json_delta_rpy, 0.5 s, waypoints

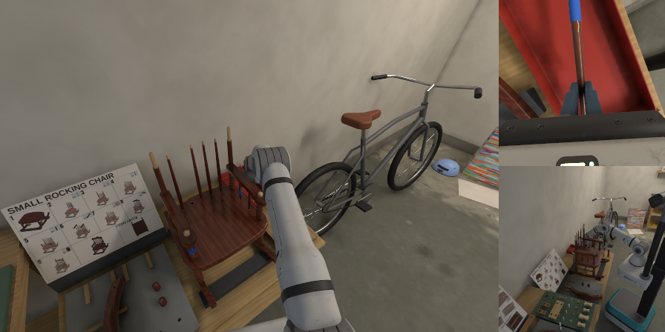R 803 -32 75, 26 1 -96, 4 -100 0, 10. Base. Camera 8 133 907, 75 -16 -64, -20 -98 0

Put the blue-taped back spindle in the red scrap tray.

{"arm": {"position": {"x": 1.7, "y": 0.1, "z": -21.1}, "rotation": {"roll": 0.0, "pitch": 0.2, "yaw": -0.2}, "grip": 0.00}, "base": {"forward": -0.1, "left": 0.0, "turn_left": 0.0}}
